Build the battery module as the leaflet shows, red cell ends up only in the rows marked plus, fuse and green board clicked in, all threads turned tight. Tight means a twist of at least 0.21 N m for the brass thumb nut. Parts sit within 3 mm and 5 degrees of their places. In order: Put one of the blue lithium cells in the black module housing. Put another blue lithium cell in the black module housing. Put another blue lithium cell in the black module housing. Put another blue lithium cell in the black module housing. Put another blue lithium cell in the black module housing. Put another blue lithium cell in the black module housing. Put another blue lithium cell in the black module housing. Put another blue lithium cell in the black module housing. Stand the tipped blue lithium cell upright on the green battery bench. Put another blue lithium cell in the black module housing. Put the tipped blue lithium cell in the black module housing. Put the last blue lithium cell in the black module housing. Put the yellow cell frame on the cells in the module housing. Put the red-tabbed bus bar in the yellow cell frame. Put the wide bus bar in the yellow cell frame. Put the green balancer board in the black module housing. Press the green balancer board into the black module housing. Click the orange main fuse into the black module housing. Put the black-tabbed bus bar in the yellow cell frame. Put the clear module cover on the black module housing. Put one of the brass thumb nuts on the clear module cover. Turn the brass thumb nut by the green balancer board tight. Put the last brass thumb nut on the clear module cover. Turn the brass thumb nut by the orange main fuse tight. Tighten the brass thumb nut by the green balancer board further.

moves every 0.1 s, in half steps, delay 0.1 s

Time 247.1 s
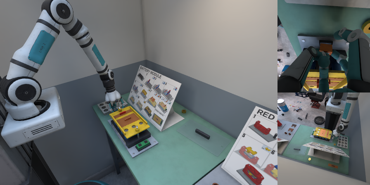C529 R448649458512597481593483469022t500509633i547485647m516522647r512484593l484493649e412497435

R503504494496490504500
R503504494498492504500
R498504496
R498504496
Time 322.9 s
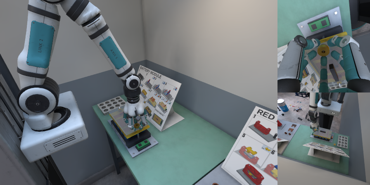C529 R483631402500600501415499553038t500473647i526492646m516522646r485522646l474492647e437479383

R498500498500396500500
R498500498500404498500
R498498498500440498500
R498498498500478500500
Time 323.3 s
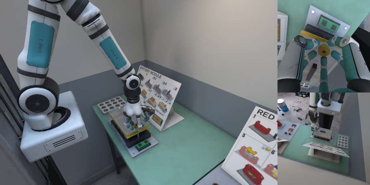C529 R483631402500600500401500484038t500473647i526492646m516522646r485522646l474492647e437479383

hold
hold
R500498498500506500500t500502500i499500500m500499500r501499500l502500500
R500498498500510500500t500505500i496501500m498496500r502496500l505501500
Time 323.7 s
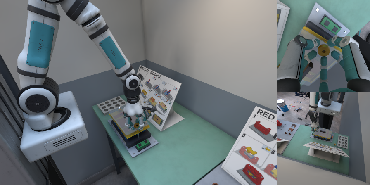C529 R482631402500600500402500480038t500473647i526492646m516522646r485522646l474492647e437480383

R498498498500510500500t500505500
R498498498502510500500t500505500i496501500m498497500r503496500l505502500
R498498498502510500500t500505500i496501500m497497500r503496500l505502500
R498500498500518500500t500500499i496502500m497497500r503496500l505502500
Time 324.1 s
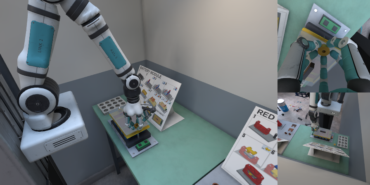C529 R483631402500600501401500488029t500478647i522493646m514519646r487518647l479493647e437479383

R498500498500550500500t500499499i496502500m497496500r500499500l501500500
R498500498500584500500t500504498i497501499m499498499r502497498l504501498
R498500498500600500500t500510497i491503495m495494496r505492495l510503495
R500500498500604500500t500514495i486505492m491489492r509487492l517505491
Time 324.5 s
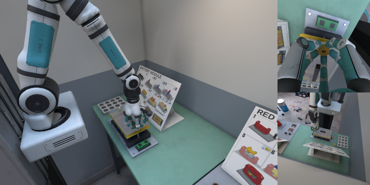C529 R483631402500600501403500524027t500478647i521493647m513517647r488517647l480494647e437479383

R498500498500604502500t500514494i484505491m490488492r510486491l518505490
R498498498500604502500t500513493m490488491l517504490
R496498498500604502500
R496498498500604500500
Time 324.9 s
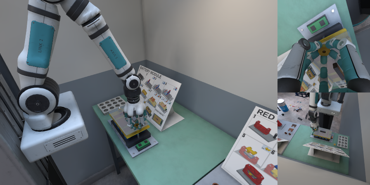C529 R483631402500600501455499590024t500480647i520494646m512516646r489516646l482495646e437480383

R496498498500604500500
R496498498500604502500
R496498500500604502500
R496498500500604500500
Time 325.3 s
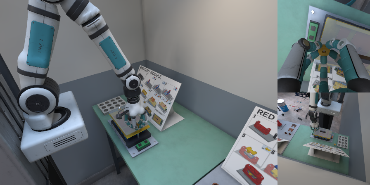C529 R483631402500600500531500595024t500480647i520494646m512516646r489516646l482495646e437480383

R496498500500604500500
R496498500500604500500
R498498500502604502500
R498498500502604500500
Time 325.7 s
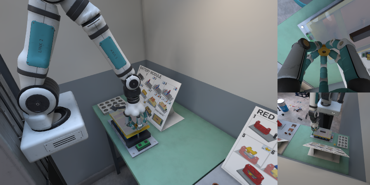C529 R483631402500600500589500546024t500480647i520494646m512517646r488516646l482495646e437480383

R498498500500604500500
R498498500500604500500t500512494m490488492l517503491
R498498500502604500500
R498498500502604500500
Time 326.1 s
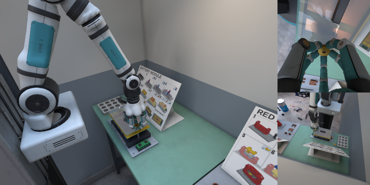C529 R483632402500600500598500480024t500480646i520494646m512517646r488516646l482495646e437480383

R500498500500604500500
R500498500500604500500
R500498500500604500500
R500498500500604500500
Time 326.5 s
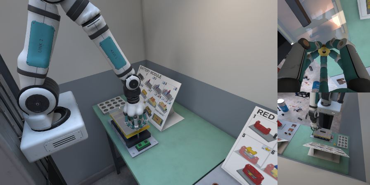C529 R482632402500600500556500417024t500480646i520494646m512517646r489516646l482495646e437480383

R500498500500604500500
R500498500500604500500i484503491m489488491l517502491
R500498498500604500500
R500498498500604500500
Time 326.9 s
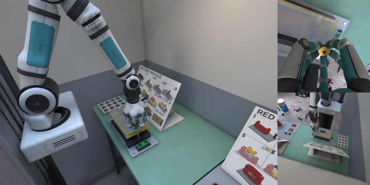C529 R482632402499600500473500404024t500480646i520494646m512517646r489516646l482494646e437480383

R500498498500604500500
R500498498500596500500
R498496498500560500500
R498496498500522500500
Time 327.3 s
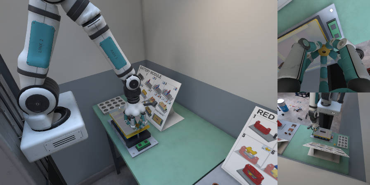C529 R483632402499600501420500441024t500480647i520494646m512517646r488516646l482494646e437480383

hold
hold
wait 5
R498496498500496498500t500506497i491501496m495494496r505493496l508502496
R498496498500492498500t500501500i499500500m500499500r500499500l501500500
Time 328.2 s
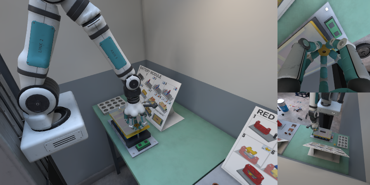C529 R483632402499600501414500449024t500480647i520494646m512517646r488516646l482494646e437480383

R498496498500488500500t500499500i501500500m500501500r500501500l499500500
R500496498500482500500m500501500r500501500
R500498498500450500500t500499499i500499499m500500499r500501499l500500499
R498498498500414500500i500499499m501500499r500501499l499500499
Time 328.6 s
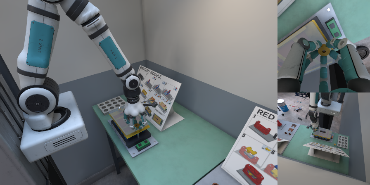C529 R483631402500600501419500441028t500478647i522494647m513518646r487517647l480493647e437479383

R498498498500398500500t500495500i504498500m503503500r497504500l495499500
R498498498500396500500i505498500m505505500r497504500l494498500
R500498498500396500500m504504500
R500498498500396500500i501500500m501501500l498499500
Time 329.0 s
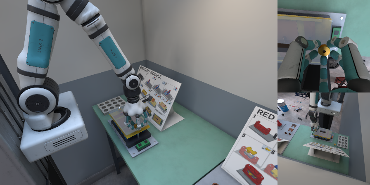C529 R482631402500600500476500403035t500474647i525492646m515521646r485520646l477492647e437479383

R498500498502396500500m499499501
R498500498502396500500
R498498496500396498500
R500498498500396498500
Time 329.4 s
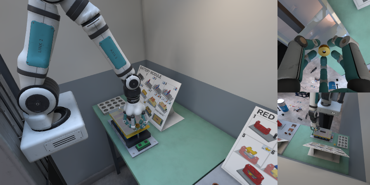C529 R482631402499600501551501414038t500473647i526492646m516522647r484522646l474491647e437480383

R498498498500396500500
R498500498500396500500
R498498498500396500500
R500498498500396500500
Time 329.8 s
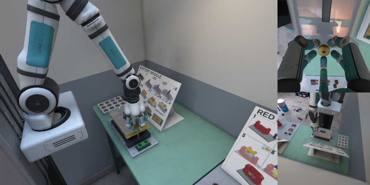C529 R483631402500600500599500484037t500473647i526492646m516522647r484522646l474491647e437479383

R500498498500396500500
R498500498500396500500
R498500498500396500500
R498498498500396500500
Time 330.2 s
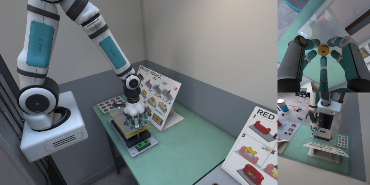C529 R483631402500600500587500550037t500473647i526492646m516522647r484522646l474491647e437479383

R500498498500396500500
R500498498502396500500
R500498498502396500500
R498498498500396498500
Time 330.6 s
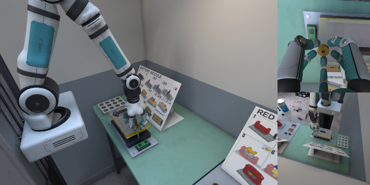C529 R483631402499600500526500596037t500473647i526492646m516522647r484522646l474491647e437480383

R498500498500396498500
R498500498500396498500
R500498498500396500500
R498498498500396500500
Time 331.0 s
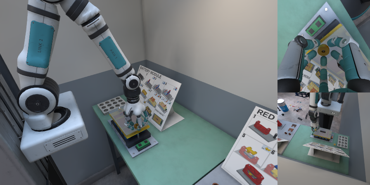C529 R483631402500600500443500582037t500473647i526492646m516522647r484522646l474491647e437479383

R498498498500396500500
R498498498500396498500
R500498498500396498500
R498500498500404500500
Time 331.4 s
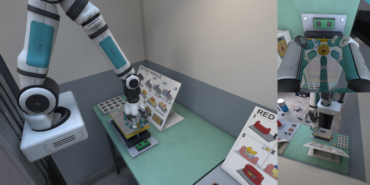C529 R483631402500600500404500528037t500473647i526492646m516522647r484522646l474491647e437479383

R498500498500440500500
R500498498502478500500
hold
R498498498500500500500
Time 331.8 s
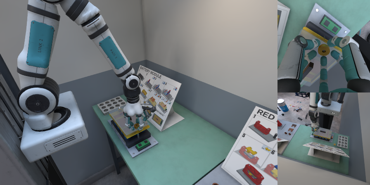C529 R483631402500600500402500481037t500473647i526492646m516522647r484522646l474491647e437479383

hold
hold
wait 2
R500500498
R500502498
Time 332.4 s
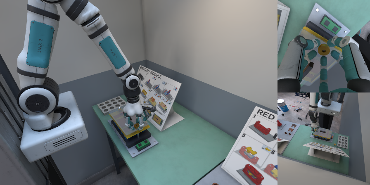C529 R482631402500600500402500481037t500473647i526492646m516522647r484522646l474491647e437479383

hold
hold
hold
R498498498500504500500t500504500i498501500m498497500r502498500l503501500
